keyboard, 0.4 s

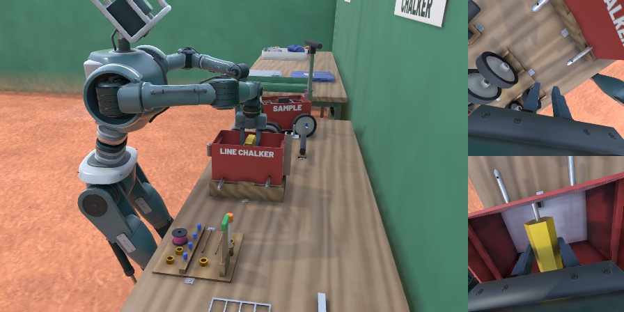R 62 534 1395, -2 100 -1, 98 2 -18, 45. L 36 517 1654, 5 100 -9, -87 0 -50, 24. Base. Camera 1459, 0 38 92, 100 0 0

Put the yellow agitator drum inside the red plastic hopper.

R> f50 s1 x10
